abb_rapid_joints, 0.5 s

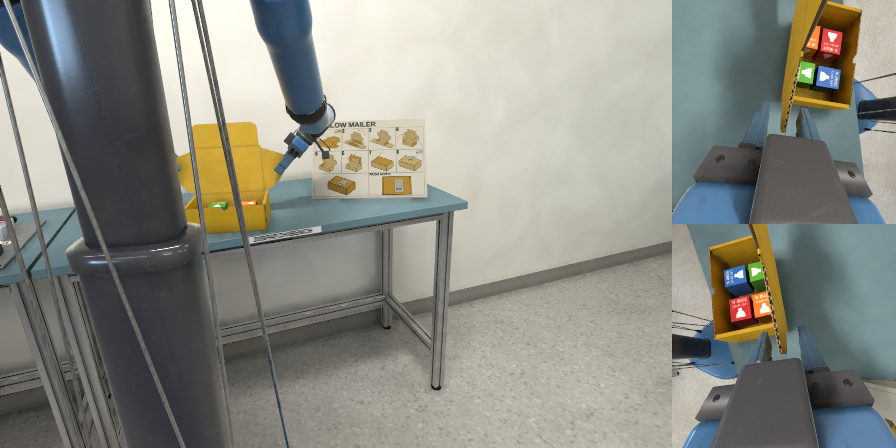R joints 10 41 46 42 -94 -98, 654 -166 1005, 1 68 -73, 100 -3 -1, 40. L joints 7 40 54 35 -98 -93, 656 158 1026, -1 -57 -82, -100 1 1, 40. Torso joints 811. Base. Camera -713 -252 1302, 94 -6 -34, -8 -100 -4
T_ROB_R: MoveAbsJ [10.1,41.0,45.6,42.2,-93.7,-98.2], vmax, fine, tool0;
T_ROB_R: g_MoveTo 40.3;
T_ROB_L: MoveAbsJ [6.8,40.2,54.3,34.7,-98.3,-93.2], vmax, fine, tool0;
T_ROB_L: g_MoveTo 40.0;
Set_torso [810.7];
Set_base [0.0,0.0,0.0];

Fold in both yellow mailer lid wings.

T_ROB_R: MoveAbsJ [10.1,41.0,45.5,42.2,-93.6,-98.2], vmax, fine, tool0;
T_ROB_R: g_MoveTo 0.3;
T_ROB_L: MoveAbsJ [6.9,40.5,53.8,34.7,-98.0,-93.4], vmax, fine, tool0;
T_ROB_L: g_MoveTo 0.0;
Set_base [-0.1,0.0,0.0];
